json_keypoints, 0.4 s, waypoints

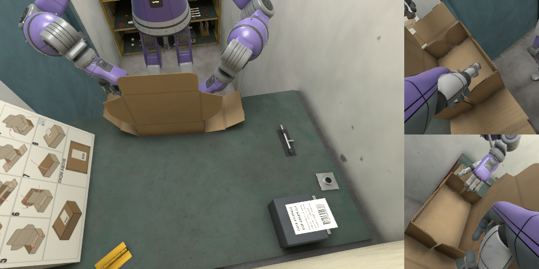R 473 -117 1023, 16 -8 -98, 17 98 -5, 10, tips 17 29 107, 17 65 108, 6 44 73, -10 40 66. L 456 191 931, 1 21 -98, 0 98 21, 0, tips 64 -96 80, 23 -81 105, 5 -85 111, -13 -78 106. Base. Camera 979 122 1557, -53 2 -85, 8 100 -3
{"right": {"points": [453.3, -107.2, 1140.8, 470.0, -131.9, 1023.6, 475.1, -101.9, 1022.0], "thumb": [17.4, 28.9, 106.7], "index": [17.5, 65.0, 108.0], "middle": [6.3, 43.6, 73.2], "ring": [-9.9, 40.4, 65.7]}, "left": {"points": [454.0, 165.5, 1048.7, 455.5, 200.8, 933.5, 455.5, 181.2, 929.3], "thumb": [64.5, -95.8, 80.0], "index": [22.8, -80.9, 104.7], "middle": [4.8, -84.6, 111.3], "ring": [-13.3, -77.6, 105.8]}, "base": [0.0, 0.0, 0.000]}

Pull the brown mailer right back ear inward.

{"right": {"points": [453.5, -182.5, 1160.9, 444.1, -218.2, 1045.6, 454.8, -189.5, 1040.1], "thumb": [17.4, 28.7, 106.3], "index": [17.1, 64.5, 107.8], "middle": [6.2, 43.9, 73.6]}, "left": {"points": [457.4, 164.1, 1038.2, 457.2, 202.7, 924.2, 457.2, 183.3, 919.4], "thumb": [64.3, -96.5, 79.1], "index": [23.6, -83.1, 105.9], "middle": [3.8, -84.6, 113.3], "ring": [-16.1, -84.5, 107.5]}, "base": [0.4, 0.1, 0.000]}
